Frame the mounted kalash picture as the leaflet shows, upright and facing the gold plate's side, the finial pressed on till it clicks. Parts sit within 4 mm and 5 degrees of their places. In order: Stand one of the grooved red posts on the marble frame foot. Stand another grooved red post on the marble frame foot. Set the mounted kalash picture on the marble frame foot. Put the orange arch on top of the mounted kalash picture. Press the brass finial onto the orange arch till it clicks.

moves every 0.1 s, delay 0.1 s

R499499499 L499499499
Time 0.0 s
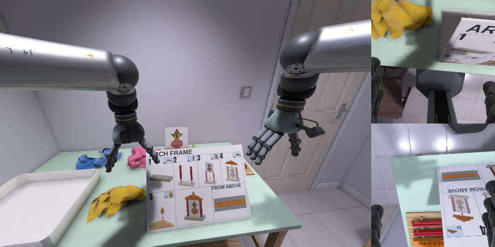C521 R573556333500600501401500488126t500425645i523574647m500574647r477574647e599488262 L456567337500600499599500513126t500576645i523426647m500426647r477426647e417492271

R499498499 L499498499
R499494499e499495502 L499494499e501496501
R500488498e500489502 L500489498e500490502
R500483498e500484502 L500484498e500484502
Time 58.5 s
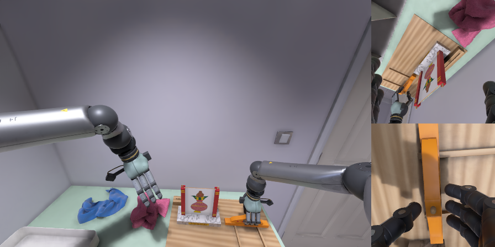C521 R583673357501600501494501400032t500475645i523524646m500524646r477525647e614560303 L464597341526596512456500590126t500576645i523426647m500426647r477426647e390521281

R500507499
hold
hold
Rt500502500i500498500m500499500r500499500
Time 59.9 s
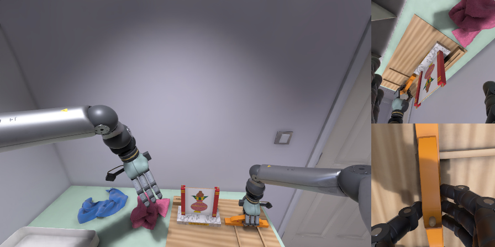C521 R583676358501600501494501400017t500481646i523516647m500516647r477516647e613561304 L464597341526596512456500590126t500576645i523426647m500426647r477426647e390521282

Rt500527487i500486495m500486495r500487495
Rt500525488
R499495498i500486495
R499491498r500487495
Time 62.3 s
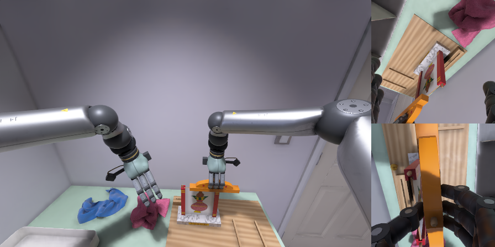C521 R529612360501600498494498400014t500484644i523516646m500516646r477516646e578522312 L464597341526596512456500590126t500576645i523426647m500426647r477426647e390521281

R476498518
R487499509
R494499504
hold
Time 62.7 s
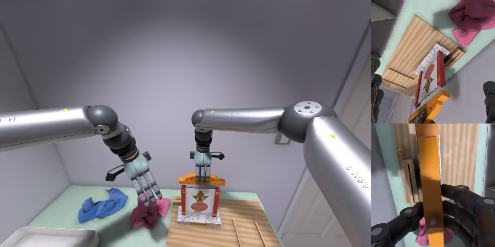C521 R520611367501600498494498400014t500484644i523516646m500516646r477516646e569523315 L464597341526596512456500590126t500576645i523426647m500426647r477426647e390521281

hold
hold
hold
hold
R501499498
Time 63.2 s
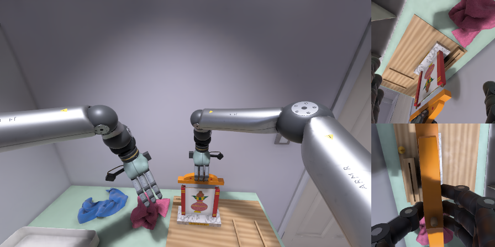C521 R519611368500600498494498400014t500484644i523516646m500516646r477516646e569523315 L464597341526596512456500590126t500576645i523426647m500426647r477426647e390521281

R502499498
hold
hold
hold
R500501499499500500500
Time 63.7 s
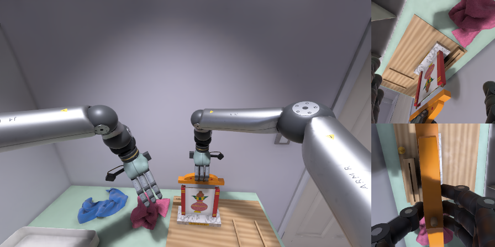C521 R520611368500600498494498400014t500484644i523516646m500516646r477516646e569523315 L464597341526596512456500590126t500576645i523426647m500426647r477426647e390521281

R500504499
R500508498
R500511499
R500512499499501500500
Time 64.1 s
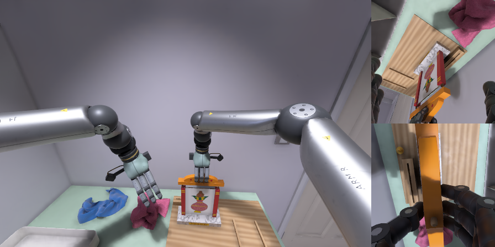C521 R519614368500600497494497400014t500484644i523516646m500516646r477516646e569524315 L464597341526596512456500590126t500576645i523426647m500426647r477426647e390521281

R500511499e495505503
R500510498500500500500
R501508498
R501506498
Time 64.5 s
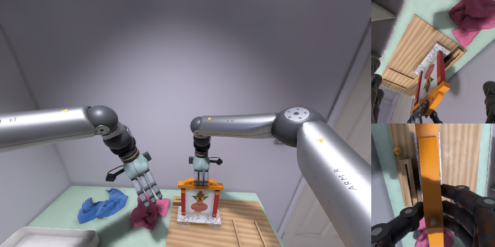C521 R519620368500600496493496400014t500484644i523516646m500516646r477516646e568527317 L464597341526596512456500590126t500576645i523426647m500426647r477426647e390521281

R501504499
hold
Rt500522489m500486494r500486494
hold
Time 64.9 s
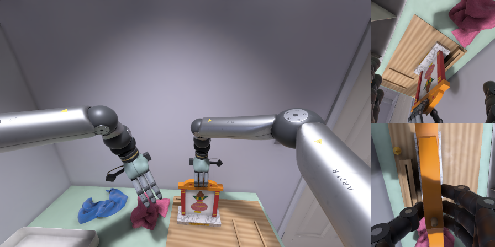C521 R519621368500600497493497400014t500484644i523516646m500516646r477516646e568528317 L464597341526596512456500590126t500576645i523426647m500426647r477426647e390521281

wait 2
Rt500515494i500495498m500490497r500495498
Rt500502502i500509503m500506503r500509503
Rt500473508i500549503m500532506r500549503
Rt500451504i500574491m500545503r500575490
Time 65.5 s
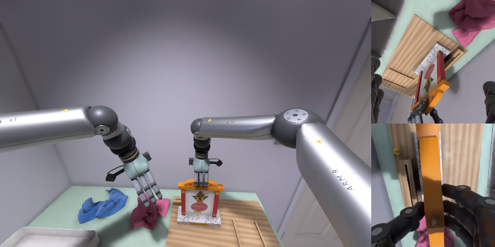C521 R519621368500600497493497400018t500484645i523521648m500519648r477520648e568528317 L464597341526596512456500590126t500576645i523426647m500426647r477426647e390521282

Rt500451501i500568484m500550497r500566486
Rt500461495i500544480
R500499498t500476494r500514492
Ri500509493r500512491
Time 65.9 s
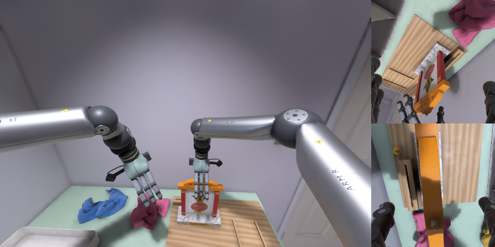C521 R519622368500600496493496400118t500435649i523595635m500571648r477592638e568528317 L464597341526596512456500590126t500576645i523426647m500426647r477426647e390521281

Ri500505495r500510492
R501497499t500500498m500497499
R501493499t500505499m500493500
R501485499t500508499m500491500
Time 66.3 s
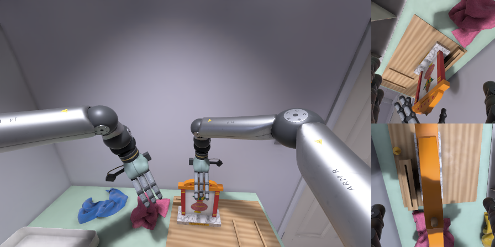C521 R519621368500600496493496400126t500428646i523599632m500571647r477602630e568528317 L464597341526596512456500590126t500576645i523426647m500426647r477426647e390521281

R501476499500499500500t500510499m500490499
R506475501500495500500t500509499m500490499
R515481504500490501500t500508500m500490500
R525492508501484502500t500507500m500490500
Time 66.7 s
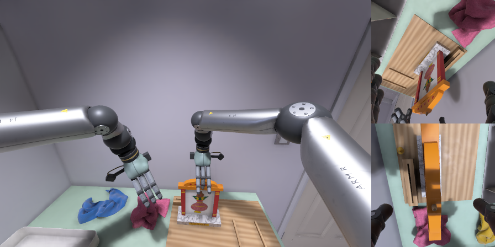C521 R522611369500600496501496400100t500439645i523598633m500557646r477603629e569523315 L464597341526596512456500590126t500576645i523426647m500426647r477426647e390521282

R536506512501477502500t500506500m500489500
R543516514501473502500t500507500m500488500
R545520516501472502500t500507500m500488500
R545521516500472502500t500508500m500488500e515516503
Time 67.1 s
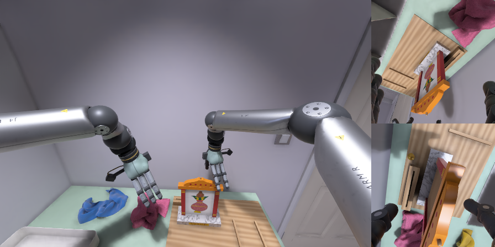C521 R539617375498600497538498407080t500446645i523598633m500544647r477603629e577524313 L464597341526596512456500590126t500576645i523426647m500426647r477426647e390521281

R545521515500474502500t500508500m500488500e515522505
R542520514500477502500t500509500m500489500e513523505
R538518513501480502500t500509500m500495500e508521506
R530514510501485501500t500509500m500495500e504517505
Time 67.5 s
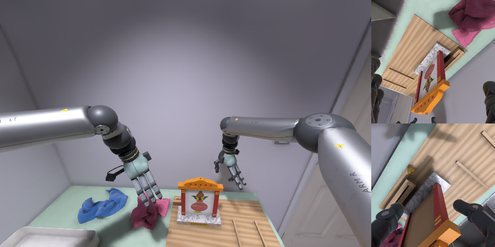C521 R556625381496600496565499424061t500454645i523598633m500532647r477603629e583530315 L464597341526596512456500590126t500576645i523426647m500426647r477426647e390521281

R519508506500490500500t500509500e499512504
R510504502500494500500t500510500e496508504
Rt500501500m500498500
R500499499t500507498i500503497m500488497r500499501
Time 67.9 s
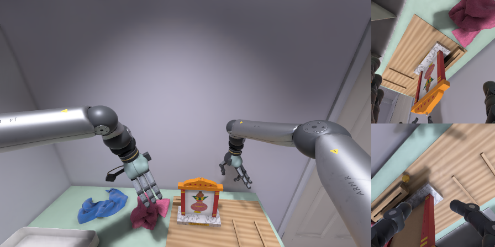C521 R563629384496600496575500434048t500463645i523598633m500529647r477603629e584535316 L464597341526596512456500590126t500576645i523426647m500426647r477426647e390521281

R499498499t500502499i500504496m500499500r500500499
Rt500505500m500502501
Rm500506501
Rt500503500r500504497
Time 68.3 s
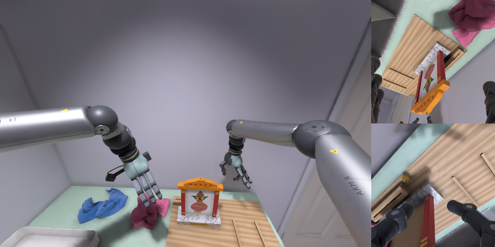C521 R563628384496600496575500433042t500467645i523598634m500527647r477600632e584535316 L464597341526596512456500590126t500576645i523426647m500426647r477426647e390521281

R499499498t500502500r500504496
R498499498
Rr500501499
hold
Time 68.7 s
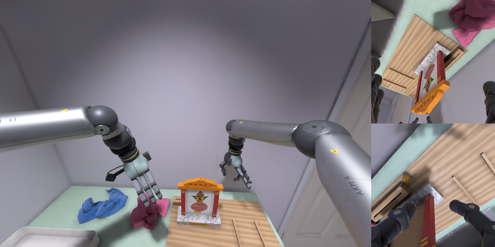C521 R563628384496600496575500433042t500469645i523598634m500529646r477603629e584535316 L464597341526596512456500590126t500576645i523426647m500426647r477426647e390521281

hold
R501499498 L501499499
R504499497500501500500 L502499499 B500500503
R507499496 L504499500500501500500 B499499506
R509499495500502500500 L506499502501502500500 B499498509
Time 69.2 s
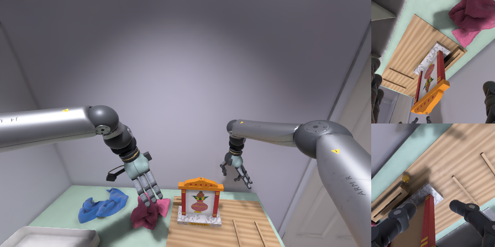C521 R564629383496600496574500433042t500469645i523598634m500529646r477603629e585535315 L464597341526596512456500590126t500576645i523426647m500426647r477426647e390521282

R512499494500503500500 L509499502501503500500 B499498512
R515499493500503500500 L511499503500503500500 B499498515
R516499492500503500500 L512500504500503500500 B499498517
R519499490500503500500 L514500504500504500500 B499497519
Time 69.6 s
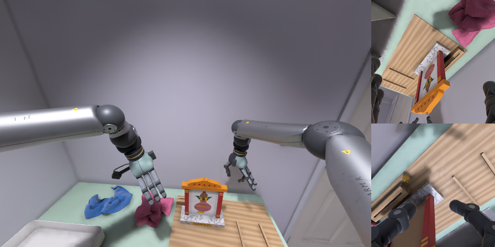C521 R569628382496600496571500430042t500469645i523598634m500529646r477603629e590535313 L468597343526596511460500592126t500576645i523426647m500426647r477426647e393521285

R520499489500504500500 L515499504500504500500 B498497520
R521499489500505500500 L516499505500504500500 B498497521
R521498488500504500500 L516499504501504500500 B498497522
R521499488500504500500 L516499503501504500500 B498497523
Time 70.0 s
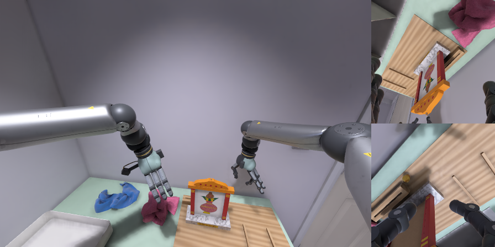C521 R578628377495600496567500426042t500469645i523598634m500529646r477603629e598535309 L475597346527596510466500594126t500576645i523426647m500426647r477426647e399520289

R521499488500504499500 L516499504500504500500 B498497523
R520499488500504499500 L516500503500505500500 B499496523
R519499488500504500500 L515500503500504500500e517497507 B499496522
R518500488500504500500 L514499503500504500500 B499497520
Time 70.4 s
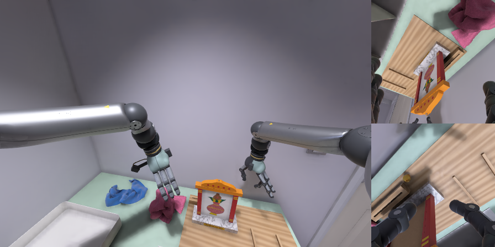C521 R588628373496600497562500422042t500469645i523598634m500529646r477603629e605535304 L483597348527596508472500596126t500576645i523426647m500426647r477426647e406520292

R516499489500504500500 L513499502500504500500 B498498517
R513498489500503500500 L510499501500503499500 B498498516
R510498491500503500500 L508499500501502499500 B499498514
R508498493 L507499500501502500500 B500498511
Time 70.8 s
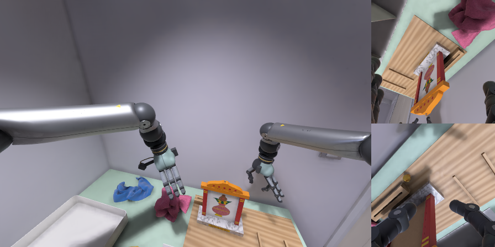C521 R594629369495600497558500419042t500469645i523598634m500529646r477603629e611535300 L488597349528596506476500597126t500576645i523426647m500426647r477426647e411519294

R506499495500501500500 L505500500 B500499508
R504499496500501500500 L503500500500501500500 B499499504
hold
R499498498
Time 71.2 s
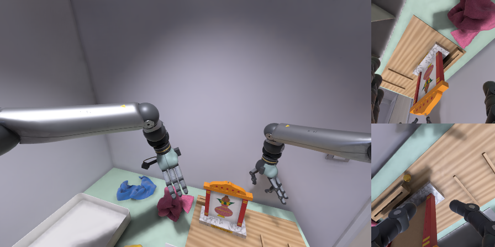C521 R597629367495600497557500418042t500469645i523598634m500529646r477603629e613535298 L490597349528596506479500598126t500576645i523426647m500426647r477426647e413519294

hold
hold
hold
R496504501
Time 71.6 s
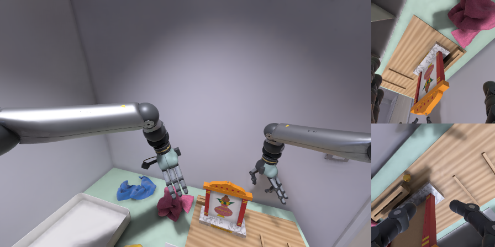C521 R597629367495600497557500418042t500469645i523598634m500529646r477603629e613535299 L490597349528596506479500598126t500576645i523426647m500426647r477426647e413519294

R493510503
R486520507e490516514
R480530511e485522519
R476539514501500499500e479526523
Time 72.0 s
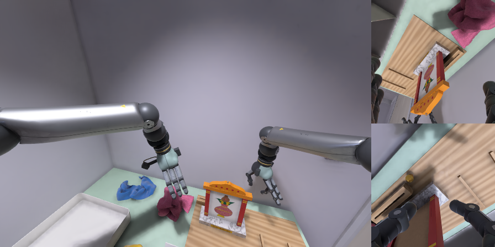C521 R593635370495600497557500418042t500469645i523598634m500529646r477603629e611539302 L490597349528596506479500598126t500576645i523426647m500426647r477426647e413519294

R473543517e475530524
R472545516e471533524
R475543515e470531522
R480540512e472529518
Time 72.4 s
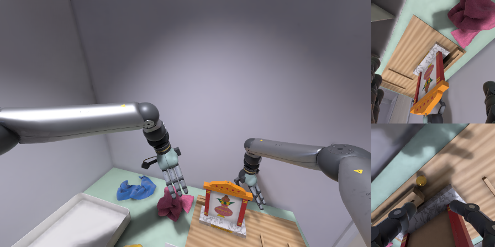C521 R582654377496600497557500418042t500469645i523598634m500529646r477603629e602550311 L490597349528596506479500598126t500576645i523426647m500426647r477426647e413519294

R485534508e476526512
R492525503501501499500
R496512501
R499505498501500500500
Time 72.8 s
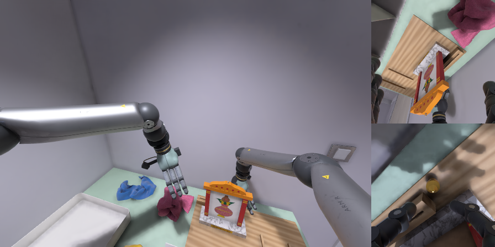C521 R577668381497600497556500417042t500469645i523598634m500529646r477603629e593561316 L490597349528596506479500598126t500576645i523426647m500426647r477426647e414519294

hold
hold
hold
hold
hold
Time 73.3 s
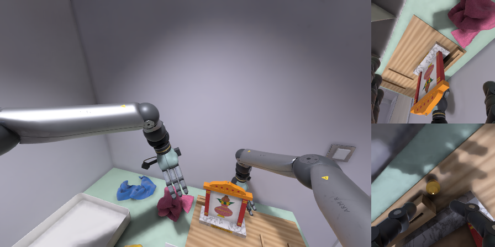C521 R577669381496600498556500417042t500469645i523598634m500529646r477603629e593562316 L490597349528596506479500598126t500576645i523426647m500426647r477426647e414519294

R500501499
R500505499
R500510499
R500515499
R499518499
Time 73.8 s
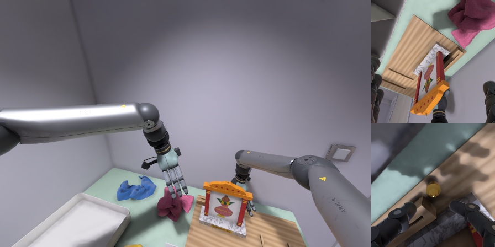C521 R577672381496600498556500417042t500469645i523598634m500529646r477603629e592564317 L490597349528596506479500598126t500576645i523426647m500426647r477426647e413519294

R499519499e490521501
R499517499
R500514498
R499508498
